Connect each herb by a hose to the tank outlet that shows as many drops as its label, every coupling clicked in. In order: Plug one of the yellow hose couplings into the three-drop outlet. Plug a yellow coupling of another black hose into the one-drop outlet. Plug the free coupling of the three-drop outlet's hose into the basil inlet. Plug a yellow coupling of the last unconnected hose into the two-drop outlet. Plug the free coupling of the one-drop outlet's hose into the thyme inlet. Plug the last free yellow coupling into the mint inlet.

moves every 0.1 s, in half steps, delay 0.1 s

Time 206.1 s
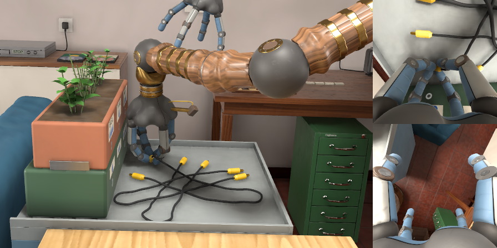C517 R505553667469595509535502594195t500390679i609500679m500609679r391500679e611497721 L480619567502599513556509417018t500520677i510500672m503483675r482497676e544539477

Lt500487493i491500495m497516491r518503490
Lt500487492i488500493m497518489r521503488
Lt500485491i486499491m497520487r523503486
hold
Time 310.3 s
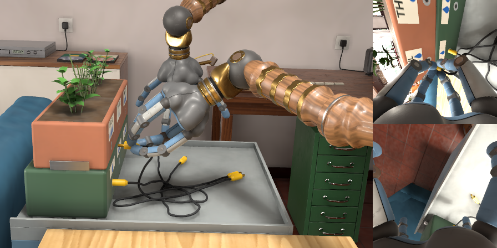C517 R500600611507598520467521408195t500364659i637500662m501637662r361500662e559495672 L474587507419558497538558572009t500520678i508502676m497492676r481498678e591552424

L490498503e491496504
L490498503e491498504
L490498500e491498504
L492498499e491498504
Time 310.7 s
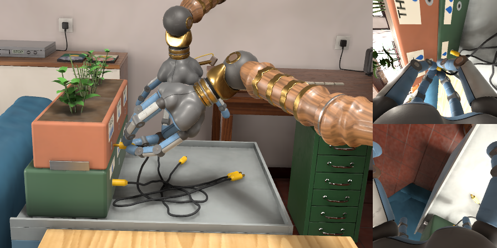C517 R500600611507598520467521408195t500364659i637500662m501637662r361500662e559495672 L471587507418557497538558572009t500520678i508502676m497492676r481498678e590551425

L491498502e490498503
L492498503e490498503
hold
hold
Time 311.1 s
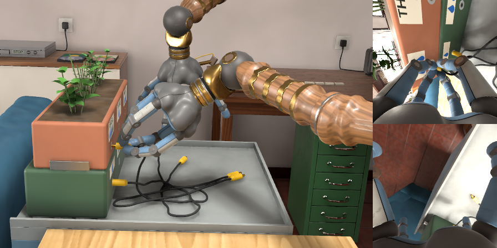C517 R500600611507598520467521408195t500364659i637500662m501637662r361500662e559495672 L470587507418557497538558572008t500520678i507503675m497492676r481498678e589551425

hold
hold
L497498500500502510500t500484490i484497489m503517488r521509488
L494500499500502517500t500481488i481497486m503520485r524509485
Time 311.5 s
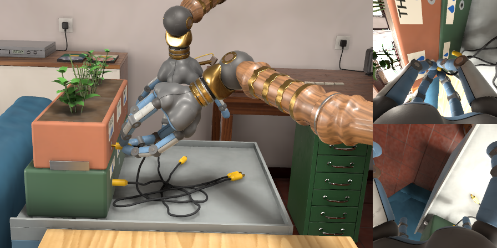C517 R500600611507598520467521408195t500364659i637500662m501637662r361500662e559495672 L470587507417555497537559572007t500520678i507503675m497493675r480499678e590552425

L494500499500502520500m503520486r524508485
L494498499500502520500t500483490m504520486
L494500499500502520500e519520506
L493498500499502518500
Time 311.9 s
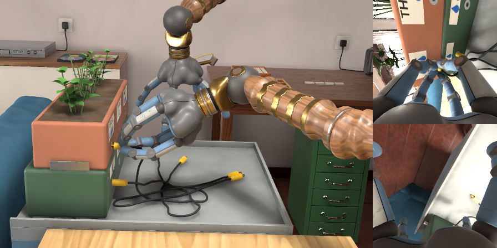C517 R500600611507598520467521408195t500364659i637500662m501637662r361500662e559495672 L469587507410544499530563572005t500519677i505505674m495495674r481499678e596557426

L496500501498502511500
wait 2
L497498500t500487493i487496492m504514491r518507490
L500498500t500496498i496499497m501505497r506503497
L500498500500500503500t500501500i501500500m500499500r499500500
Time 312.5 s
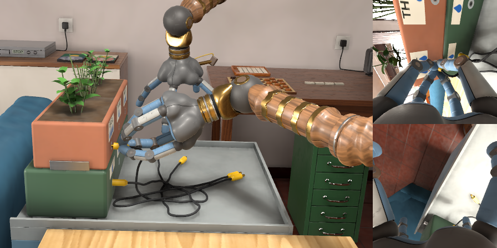C517 R500600611507598520467521408195t500364659i637500662m501637662r361500662e558495672 L469587507408540499528565571005t500519677i505505674m495495674r481498678e598558426

L503500500501500504500t500501500i501500500m500499500r499500500
L512508499501500514500t500501500i502500500m500498500r499500500
L523514501499500526500t500502499r499501499
L531516502500500530500t500501499i501500499m500499499r499501499e566552526
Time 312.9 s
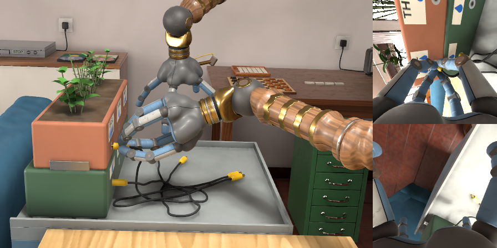C517 R499600611507598520467521408195t500364659i637500662m501637662r361500662e558495672 L470588507406533499523567571011t500522678i508505675m495492675r479498678e605564428

L531514505500500527500t500501501i507495504m505494503r501502501e560546528
L521510505499500518500t500503502e537530520
L510504503i507496504m504494503r502501501
L506500501r505500500
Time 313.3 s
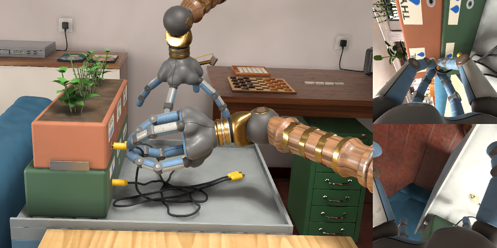C517 R500600611507598520467521408195t500364659i637500662m501637662r361500662e559495672 L474590507402517499512570571019t500524679i515500678m499486678r479500679e614570431

L506498501m500498501r505500500
L506496501r505500500
L506496501r505500500
Lt500494498i493500497m500506497r507500497
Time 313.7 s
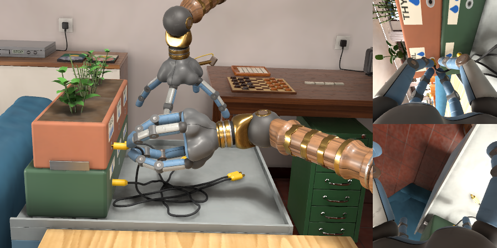C517 R500600611507598520467521408195t500364659i637500662m501637662r361500662e558495672 L475590507402517499512570571022t500525679i517500679m500484679r484500679e614570431

Lt500485493i480500488m500520488r519500488
L494498502t500495500i496500500m500504500r504500500
L484498502t500499502i500500502
L481498501t500501503i505499502m500500502r496499502
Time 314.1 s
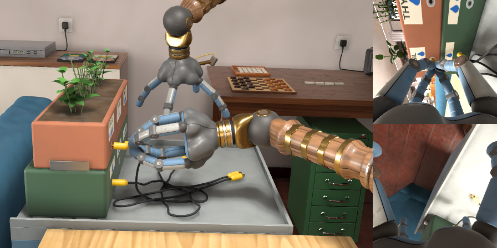C517 R500600611507598520467521408195t500364659i637500662m501637662r361500662e558495672 L474590507402517499512570571009t500517677i511501677m500489677r489501678e613570431

L477498499t500497501i504499501m500501501
L482500499t500495500m500499500
Lt500498499i499499499m500502499r504499498
Lt500494496i490500495m500510494r512499494
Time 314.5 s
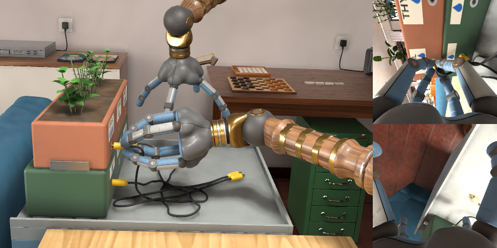C517 R500600611507598520467521408195t500364659i637500662m501637662r361500662e558495672 L471590507402517499511570571012t500517680i516500679m500486680r484500679e612570432

Lt500493496i489500495m500512494r513500494
Lt500495497i492500496m500509495r509500496
L501498502t500498500i498500499m500503499r502500499
L502498503t500501500i501500500m500499500r499500500
Lt500501500i502500500m500498500r498500500
L504500502t500502500i503500500m500497500r498500500
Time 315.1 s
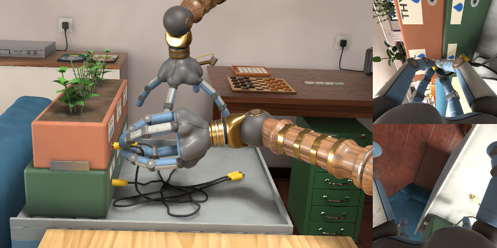C517 R500600611507598520467521408195t500364659i637500662m501637662r361500662e558495672 L471590507401517499511570571014t500518679i517500679m499485679r484501679e612570432

L511498502t500503500i503500500m500497500r497500500
L517498503t500504500i504500500m500495500r496500500
L521498502t500502500i502500500m500495500r496500500e505498496
L520498500t500495499i497500500m501504499r504499499e505498496
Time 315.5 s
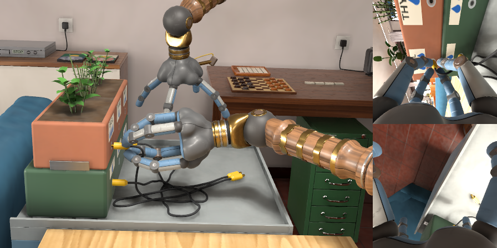C517 R500600611507598520467521408195t500364659i637500662m501637662r361500662e559495672 L474590508402517499512570571022t500522679i520500679m499481679r480501679e613570432

L514498499m501505500e503500498
Lt500494500i495500500e498502501
L504496502t500495500i495500500m500505500r505500500
L504496502t500495500i495500500
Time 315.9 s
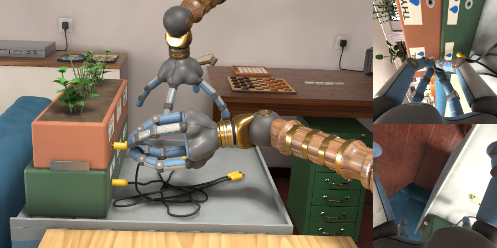C517 R500600611507598520467521408195t500364659i637500662m501637662r361500662e559495672 L475590507402517499512570571010t500515679i516500679m500486679r486500679e615570431

L506498501t500493496i490500495m500511494r510500495
L506498501t500498500i498500500m500501500r502500500
L506498501i499500500
L504498502t500496498i494500497m500507497r506500497
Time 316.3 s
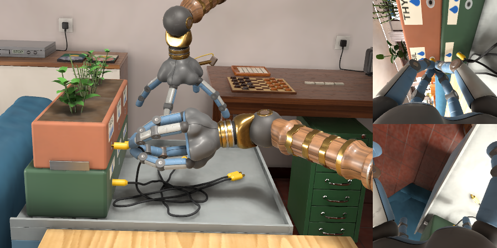C517 R500600611507598520467521408195t500364659i637500662m501637662r361500662e559495672 L476590507402517499512570571006t500513679i513500679m500488679r488500679e615570431

L493498500t500485491i478500486m500523486r522500486
L481498501t500475483i465500474m500536473r535500474
L476498501t500472480i461500468m500540467r540500468
L472498499t500475482i463500471m500538470r537500471
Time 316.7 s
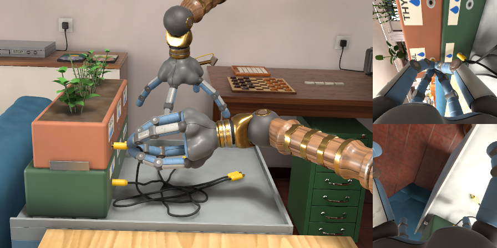C517 R500600611507598520468521408195t500364659i637500662m501637662r361500662e559495672 L474590508402517499512570571001t500510678i511500678m500490678r490499678e614570432

L473500497t500479486i468500477m500533476r532501477
Lt500482489i473500482m500528481r527501482
Lt500486492i478500486m500523485r522501486
Lt500490494i484500490m500517489r516501490
L484500499t500492496i487500493m500514492r513501493
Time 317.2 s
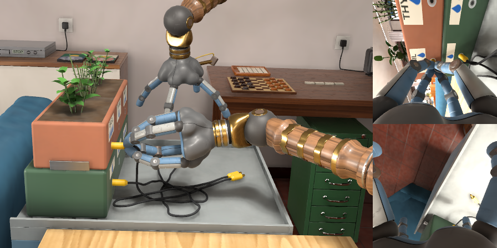C517 R500600611507598520468521408195t500364659i637500662m501637662r361500662e558495672 L473590507402517499511570571002t500510678i511500678m500489678r490499678e613571432

L487500499t500497497i492500495m500508494r507501495
L490500500t500505500i503500499m500497499r496501499
L497500500t500511501i511500501m500489501r489501501e493496500
L506500501t500512502i513499502m500487502r487501502e499496498
L517498503t500508501m500488502e506500498
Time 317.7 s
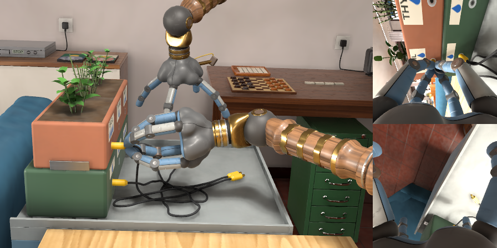C517 R499600611507598520467521408195t500364659i637500662m501637662r361500662e558495672 L472590507402517499511570571014t500518678i516500677m500484678r484500677e613570432

L526494501i504500501m500495501r495500501e512500496
L527492500m500499500r499500500e511500495
L526490501e508498494
L528480501e508494491
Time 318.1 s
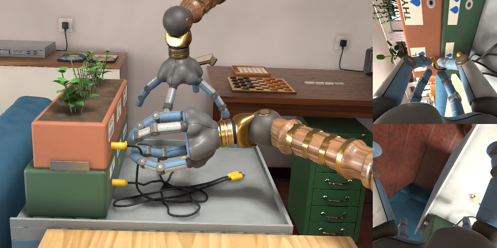C517 R500600611507598520467521408195t500364659i637500662m501637662r361500662e559495672 L477590507401517499512570571027t500523679i523500679m500477679r477500679e616570430

L534466502t500497500i497500500m500503500r503500500e507488485
L539460506492502496500t500495500i495500500m500505500r505500500
L542464509482506489500m500505500
R506498501 L540480518467510479500t500495500i495500500m500506500r505500500
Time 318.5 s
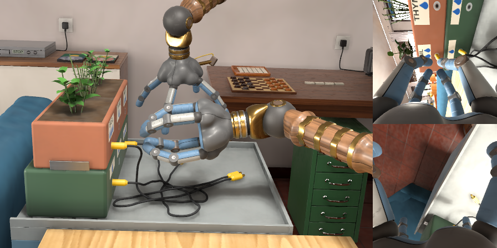C517 R500600611507598520467521408195t500364659i637500662m501637662r361500662e558495672 L485583508402520499514572568021t500520679i520500679m500480679r480500679e616564424

R511500502 L539496526454516472500t500495500i495500500m500506500r505500500
R523502501500502500500 L535510531446520467500t500495500i495500500m500506500r505500500e400420469
R536502498e504498509 L534516532444524464500t500495500i494500500m500506499r505500500e387410478
R549504496500502500500e507496512 L535518534444530464500t500495500i494500500m500506499r506500500e386406490
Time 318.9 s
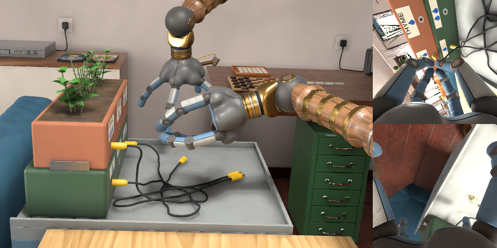C517 R503601611507598520467521408195t500364659i637500662m501637662r361500662e560494674 L493584513408540501538585537008t500514679i515500679m500486680r485500679e598548417

R559506496500502500500e508502514 L535516534446534463500t500495500i494500500m500506500r506500500
R564506495500504500500e510504517 L535514534447538462500t500494499i493500499m500506499r507500499
R564506495 L535512534452542461500t500497498i494500497m500505497r505500497
R564506495500502497500 L535512534454544462500t500494497i490500495m500508495r509500495
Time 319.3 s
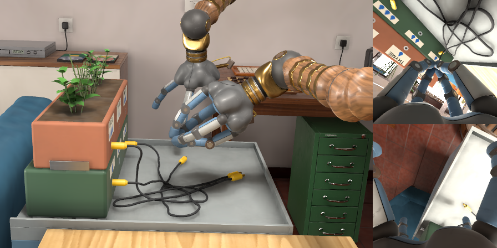C517 R515602610507598520465521409195t500364659i637500662m501637662r361500662e562494679 L501589520423564503563577489003t500511680i512500681m500489681r488500681e576526418

R562506497500504497500 L532512534457548462500t500494497m500509495
R561508495e507504510 L532512534461552464500m500508496e418388538
R561508495502502499500 L533512535464554464500
R556504496502504499500 L534514532468556464500t500494497m500508496
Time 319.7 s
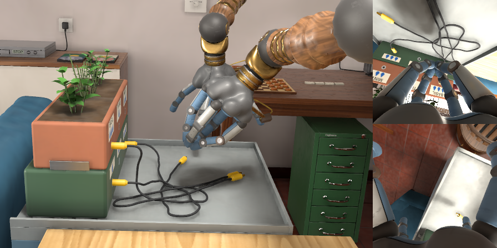C517 R528604608508598520463522410195t500364659i637500662m501637662r361500662e564494682 L508593527444583505567549444002t500510680i511500681m500489680r488500680e559503425

R549504496 L532516534473558463500
R533502498 L532520534476560463500t500495497i492500495r508500496
R522502499 L533526535480562463500i492499496e450436564
L532530534486562463500m499508496
